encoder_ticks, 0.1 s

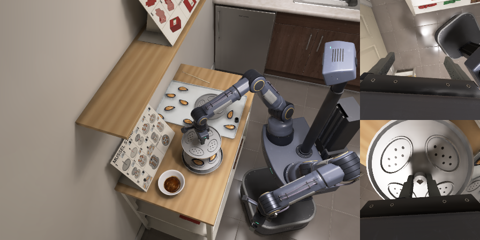R joints -25 39 -13 70 -12 77 5, 542 -111 191, 0 0 -100, 22 -97 0, 28. L joints -6 2 -21 106 -16 65 -54, 377 344 181, 6 -6 -100, -70 -71 0, 110. Torso joints 512. Base. Camera 664 682 1503, -2 -59 -81, -98 16 -10
1760,2488,1905,2846,1914,2930,2108,28,1978,2075,1806,3251,1871,2785,1429,110,512,0,0,2048

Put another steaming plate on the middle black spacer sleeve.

1754,2493,1890,2856,1923,2914,2103,0,1978,2075,1806,3251,1871,2785,1429,110,512,0,0,2048
